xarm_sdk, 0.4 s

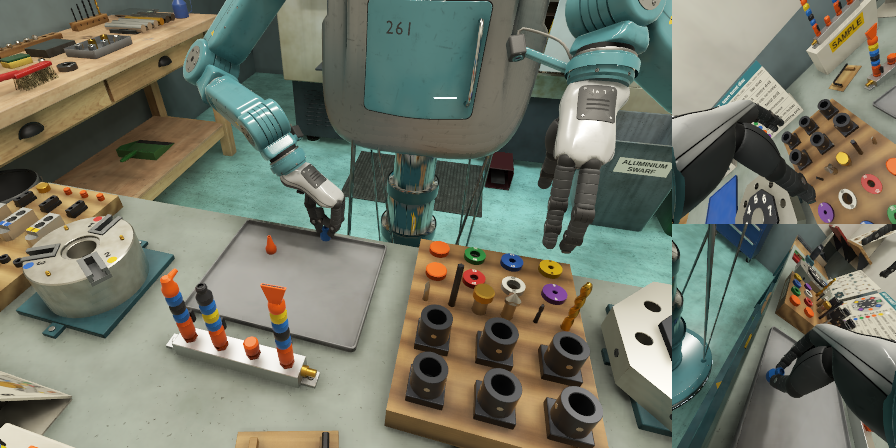R 294 -131 45, 0 0 -100, 26 96 0, 1, tips 15 35 124, 17 58 125, 7 43 71. L 417 193 248, 0 0 -100, -100 0 0, 96, tips 15 12 123, 21 -106 124, 4 -106 125. Base. Camera 844 64 533, -74 -23 -63, -28 96 -2
right.set_servo_cartesian([293.8, -131.0, 45.0, -179.8, 0.2, 164.7])
right.set_gripper_position(5)
right.move_thumb(15.4, 35.2, 123.7)
right.move_index(16.6, 58.2, 125.3)
right.move_middle(6.7, 43.3, 70.9)
left.set_servo_cartesian([417.1, 193.1, 247.9, 180.0, 0.0, -90.0])
left.set_gripper_position(850)
left.move_thumb(15.2, 12.0, 123.1)
left.move_index(21.2, -105.7, 124.2)
left.move_middle(4.1, -106.2, 125.3)
base.move(0.0, 0.0, 0.0)

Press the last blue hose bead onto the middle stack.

right.set_servo_cartesian([352.1, -146.4, 112.0, -179.8, 0.0, 159.9])
right.set_gripper_position(0)
right.move_thumb(17.0, 50.3, 118.5)
right.move_index(18.6, 44.0, 119.8)
right.move_middle(6.7, 43.4, 66.9)
left.set_servo_cartesian([417.2, 192.9, 248.0, 180.0, 0.0, -90.0])
